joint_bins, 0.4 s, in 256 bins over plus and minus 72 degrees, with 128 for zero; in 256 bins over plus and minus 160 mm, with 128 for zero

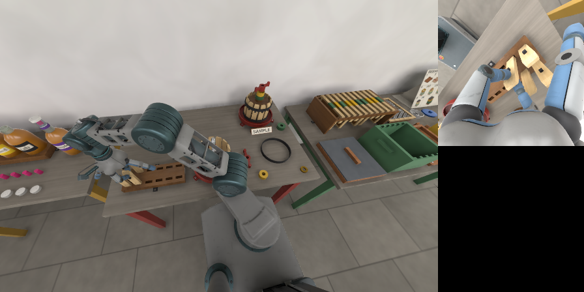R joints -23 -46 37 77 0 66 70, 381 497 153, 0 0 -100, 100 -3 0, 6, tips 0 -13 156, 118 0 143, 0 13 156, -119 0 143. Torso joints 579. Base. Head -12 54. Camera 12 148 762, 58 -12 -81, -21 -98 0

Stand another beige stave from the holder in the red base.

141 116 107 146 128 131 137 0 128 128 128 121 128 133 128 129 129 135 128 133 128 128 128 128 128 128
